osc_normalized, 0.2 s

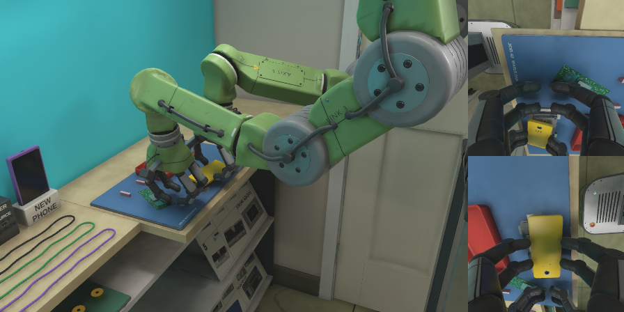R 440 -39 875, 16 2 -99, -98 12 -16, 41, tips 18 -28 131, 18 29 131, -18 29 131, -18 -28 130. L 454 73 865, 0 -18 -98, 100 0 0, 13, tips 18 15 131, 18 -15 131, -18 -15 131, -18 15 131. Camera 13 702 1325, 40 -81 -43, -90 -43 -2

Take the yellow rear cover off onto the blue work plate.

[0.042, -0.139, 0.061, -0.051, 0.000, 0.050, 0.59, 0.000, 0.013, -0.001, 0.000, -0.019, -0.006, 0.000, -0.013, -0.012, 0.000, 0.019, -0.006, 0.002, -0.001, 0.000, 0.000, 0.000, 0.000, 0.78, 0.000, 0.000, 0.000, 0.000, 0.000, 0.000, 0.000, 0.000, 0.000, 0.000, 0.000, 0.000]
